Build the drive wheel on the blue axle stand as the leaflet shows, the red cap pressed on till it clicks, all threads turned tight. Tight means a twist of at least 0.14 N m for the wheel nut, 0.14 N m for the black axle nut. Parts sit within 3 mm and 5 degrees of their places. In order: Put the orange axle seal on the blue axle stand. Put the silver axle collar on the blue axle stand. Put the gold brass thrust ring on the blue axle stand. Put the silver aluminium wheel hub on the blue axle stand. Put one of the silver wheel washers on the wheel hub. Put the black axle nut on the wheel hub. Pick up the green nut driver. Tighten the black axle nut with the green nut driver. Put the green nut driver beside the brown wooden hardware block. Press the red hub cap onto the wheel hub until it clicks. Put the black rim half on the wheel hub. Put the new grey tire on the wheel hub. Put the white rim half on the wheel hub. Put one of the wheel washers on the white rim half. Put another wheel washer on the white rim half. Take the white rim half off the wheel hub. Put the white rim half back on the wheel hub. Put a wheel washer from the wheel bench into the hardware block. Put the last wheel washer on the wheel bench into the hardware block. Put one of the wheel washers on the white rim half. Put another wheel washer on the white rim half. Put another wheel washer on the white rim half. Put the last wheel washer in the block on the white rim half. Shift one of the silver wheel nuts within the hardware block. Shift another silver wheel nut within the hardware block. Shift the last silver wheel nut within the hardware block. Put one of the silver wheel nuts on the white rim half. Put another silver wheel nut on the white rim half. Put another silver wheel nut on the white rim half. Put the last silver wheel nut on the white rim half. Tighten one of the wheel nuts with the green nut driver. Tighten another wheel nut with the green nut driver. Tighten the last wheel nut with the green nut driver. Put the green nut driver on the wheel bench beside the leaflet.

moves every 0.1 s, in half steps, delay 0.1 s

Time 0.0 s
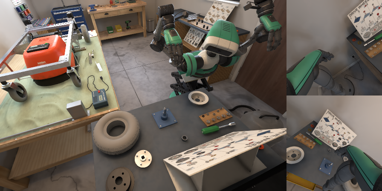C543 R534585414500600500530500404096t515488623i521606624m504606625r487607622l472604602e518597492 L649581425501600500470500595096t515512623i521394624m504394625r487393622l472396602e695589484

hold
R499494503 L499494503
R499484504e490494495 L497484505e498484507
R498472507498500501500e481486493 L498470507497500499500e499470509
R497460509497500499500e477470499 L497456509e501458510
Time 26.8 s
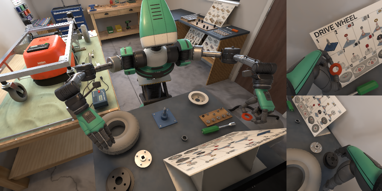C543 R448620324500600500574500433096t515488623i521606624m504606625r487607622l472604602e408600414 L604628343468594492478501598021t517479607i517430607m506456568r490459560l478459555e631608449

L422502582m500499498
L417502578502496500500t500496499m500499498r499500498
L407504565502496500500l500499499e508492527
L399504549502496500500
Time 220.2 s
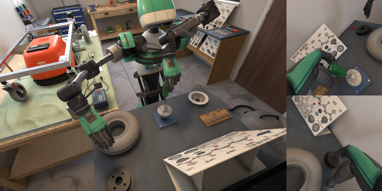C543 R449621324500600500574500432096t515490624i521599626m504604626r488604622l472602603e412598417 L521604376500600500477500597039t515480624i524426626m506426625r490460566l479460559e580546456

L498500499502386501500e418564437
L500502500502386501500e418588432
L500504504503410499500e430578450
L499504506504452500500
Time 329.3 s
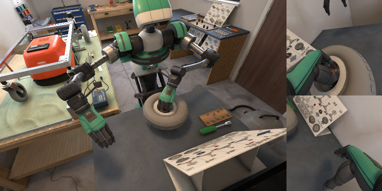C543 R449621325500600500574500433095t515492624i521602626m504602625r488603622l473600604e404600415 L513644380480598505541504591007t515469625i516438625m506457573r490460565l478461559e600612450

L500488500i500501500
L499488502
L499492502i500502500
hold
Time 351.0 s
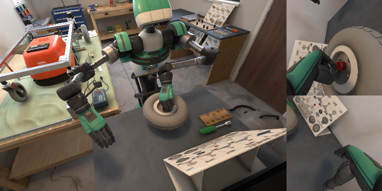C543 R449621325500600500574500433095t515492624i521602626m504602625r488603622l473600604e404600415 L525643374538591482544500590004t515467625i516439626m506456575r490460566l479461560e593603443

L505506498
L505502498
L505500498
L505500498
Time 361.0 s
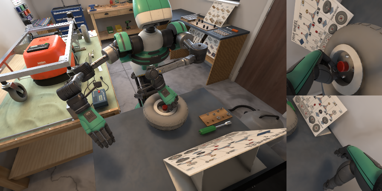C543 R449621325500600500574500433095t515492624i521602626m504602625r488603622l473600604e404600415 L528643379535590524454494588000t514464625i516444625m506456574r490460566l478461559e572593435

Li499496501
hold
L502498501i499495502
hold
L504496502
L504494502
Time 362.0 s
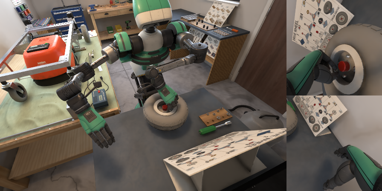C543 R449621325500600500574500433095t515492624i521602626m504602625r488603622l473600604e404600415 L528641379535591524454494588000t514464625i516442625m506456574r490460566l478461559e572592435

L504494502
L504494500
Li499495501
hold
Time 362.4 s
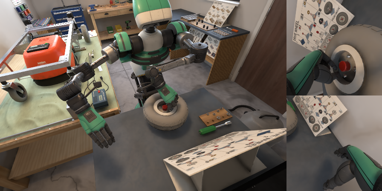C543 R449621325500600500574500433095t515492624i521602626m504602625r488603622l473600604e404600415 L528641379535591524454494588000t514464625i516443626m506456574r490460566l478461559e572592435

L504498502
Li498495501
hold
L504498502
L504496502
L504494502
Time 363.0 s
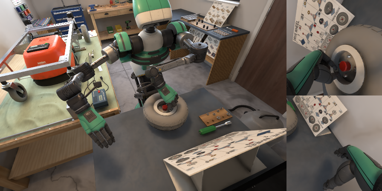C543 R449621325500600500574500433095t515492624i521602626m504602625r488603622l473600604e404600415 L528640379535591524454494588000t514464625i516442625m506456574r490460566l478461559e572592435

hold
L504494500
hold
L505494502
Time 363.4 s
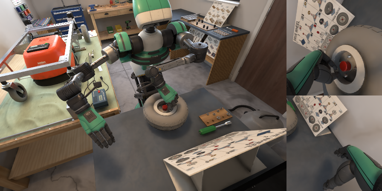C543 R449621325500600500574500433095t515492624i521602626m504602625r488603622l473600604e404600415 L528640379535591525454494588000t514464625i516442626m506456574r490460566l478461559e572592435

L505494502
hold
L508494501
L507494503e504486502
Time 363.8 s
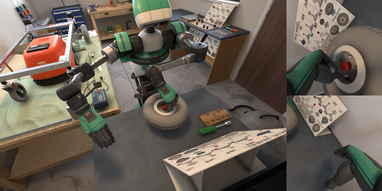C543 R449621325500600500574500433095t515492624i521602626m504602625r488603622l473600604e404600415 L528639379535591524454494588000t514464625i516441626m506456574r490460566l478461559e572591435

L505496502i499498500e502480501
L506496501e502480501
Le502488501
hold
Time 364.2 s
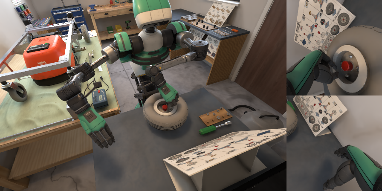C543 R449621325500600500574500433095t515492624i521602626m504602625r488603622l473600604e404600415 L529638379535591524454494588000t514464625i516442625m506456574r490460566l478461559e573588435

hold
L502500501
Li499498501
L500496500t500505500i498492501
L496484500499500502500t501511500i498485500e496478500
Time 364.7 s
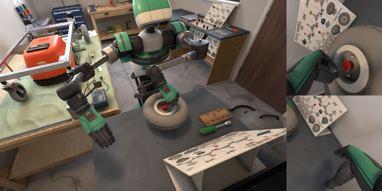C543 R449621325500600500574500433095t515492624i521602626m504602625r488603622l473600604e404600415 L529638379535590524453494588000t514464625i516442626m506456574r490460566l478461559e573587435

L492478499495502507500t501516500i498478499e503470503
L486482498489506515500t500514500i499485499e520478509
L484492497486508522500i501495500
L485496495482508527500i501502500
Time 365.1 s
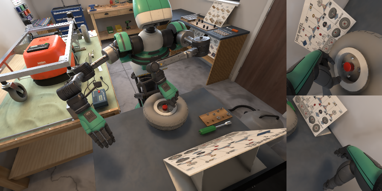C543 R449621325500600500574500433095t515492624i521602626m504602625r488603622l473600604e404600415 L527635378529594519456495590027t515481625i514421625m506456574r490460566l478461559e574583436

L483498495481508529500
L483498495481510529500
L482496496482508525500
L486498498486506522500
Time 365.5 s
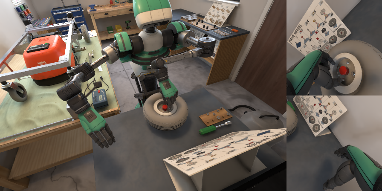C543 R449621325500600500574500433095t515492624i521602626m504602625r488603622l473600604e404600415 L523635377510599506463498593028t515483625i515423625m506456574r490460566l478461559e583586438

L490498498490504517500
hold
hold
hold
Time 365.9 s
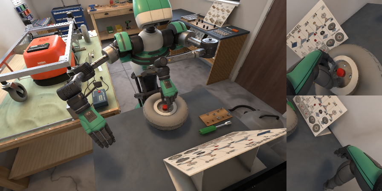C543 R449621325500600500574500433095t515492624i521602626m504602625r488603622l473600604e404600415 L520635376500600500465500594028t515483625i515423625m506456574r490460566l478461559e587588440

L499512502
L499526502498500499500
L499532502e502508501
L500528500
L500524500
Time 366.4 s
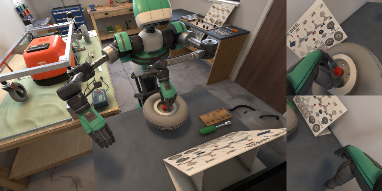C543 R449621325500600500574500433095t515492624i521602626m504602625r488603622l473600604e404600415 L520639377500600500465500594028t515483625i515423625m506456574r490460566l478461559e588590440

L500522500
L500512500
hold
hold
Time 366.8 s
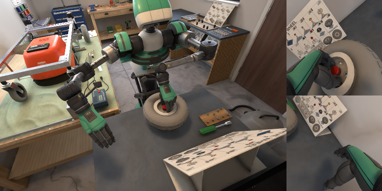C543 R449621325500600500574500433095t515492624i521602626m504602625r488603622l473600604e404600415 L520643376500600500465500594028t515483625i515423625m506456574r490460566l478461559e587592440

Lt500503500i500498500
Lt500508500i500492500
Lt500513500i500487500
Lt500517500i500484500
Lt501517500i500479499
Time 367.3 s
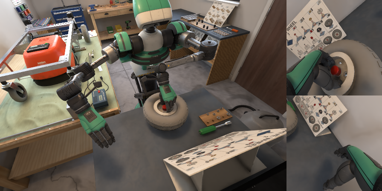C543 R449621325500600500574500433095t515492624i521602626m504602625r488603622l473600604e404600415 L520643377500600500465500594037t515489625i515418626m506456574r490460566l478461559e587592440

Lt501526497i501475497
Lt501530493i501472494
Lt501534490i501471490
Lt501536488i501468489
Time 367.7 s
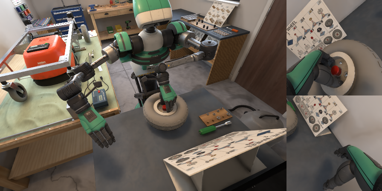C543 R449621325500600500574500433095t515492624i521602626m504602625r488603622l473600604e404600415 L520643377501600499465501594042t515492627i515413628m506456574r490460566l478461559e587592440

Lt500538487i502466488
Lt497541485i501464486
Lt497543484i501461484
Lt499546482i501458483
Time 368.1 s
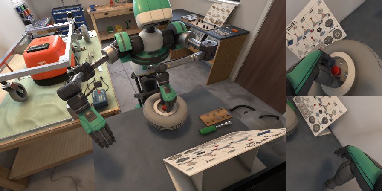C543 R449621325500600500574500433095t515492624i521602626m504602625r488603622l473600604e404600415 L520643376501600499465501594043t515493627i516414628m506456574r490460566l478461559e588592440

Lt503548479i501455480
Lt504549478i501452478
Lt504548478i500451477
Lt504548478
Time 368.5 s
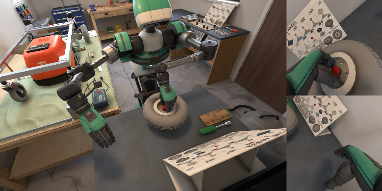C543 R449621325500600500574500433095t515492624i521602626m504602625r488603622l473600604e404600415 L521643376501600499465501594044t516495627i516416628m506456574r490460566l478461559e588592440

hold
hold
Lt503548478
Lt504548478
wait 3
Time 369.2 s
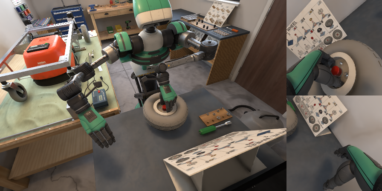C543 R449621325500600500574500433095t515492624i521602626m504602625r488603622l473600604e404600415 L521643376501600499465501594044t517495627i516416628m506456574r490460566l478461559e588592440

hold
Lt504547479
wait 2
Lt503547480i499451478
Lt504547480i499451477
Lt503547480
Lt502547480
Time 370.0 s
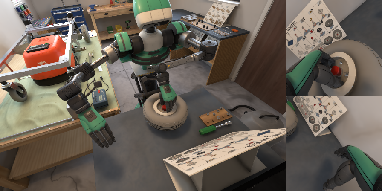C543 R449621325500600500574500433095t515492624i521602626m504602625r488603622l473600604e404600415 L521643376501600499465501594043t517494627i516415628m506456574r490460566l478461559e588592440

Lt503547480
hold
Lt503548479
hold
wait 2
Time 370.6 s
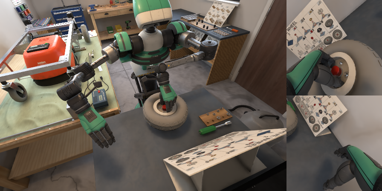C543 R449621325500600500574500433095t515492624i521602626m504602625r488603622l473600604e404600415 L521643376501600499465501594044t517495627i516416628m506456574r490460566l478461559e588592440

hold
Li500450477
Li500450477
Li500450477
Li500450477
Li500450477
Lt502547479i500450477
Lt502547480
hold
Li501450477
Lt502547479i501451477
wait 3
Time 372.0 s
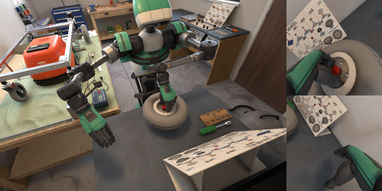C543 R449621325500600500574500433095t515492624i521602626m504602625r488603622l473600604e404600415 L521643376501600499465501594044t518495627i516416628m506456574r490460566l478461559e588592440

L498500499t501547479i500450477
hold
L501500498t502546480
L502500496i500450477
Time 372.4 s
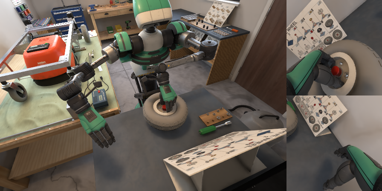C543 R449621325500600500574500433095t515492624i521602626m504602625r488603622l473600604e404600415 L521643376501600499465501594044t517495627i516416628m506456574r490460566l478461559e587592440

Lt502546479
L501500494
hold
L500500496
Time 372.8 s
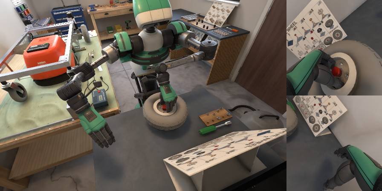C543 R449621325500600500574500433095t515492624i521602626m504602625r488603622l473600604e404600415 L521643375501600499465501594045t517498627i516418629m506456574r490460566l478461559e587592440

hold
Lt502543480
L501500498t502542481
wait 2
Lt502541481
